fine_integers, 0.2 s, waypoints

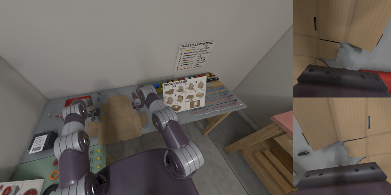R 566 -112 17, 0 -1 -100, 7 100 -1, 0. L 594 258 17, 1 1 -100, 6 100 1, 0. Base. Camera 20 -22 845, 62 -19 -76, -29 -96 0
56636,-11181,1679,1121,31370,-199,0,59397,25826,1707,932,31327,165,0,0,0,0

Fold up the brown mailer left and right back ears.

56629,-10384,3652,1119,31351,-34,0,59313,24976,3713,927,31327,-26,31,3,5,-2
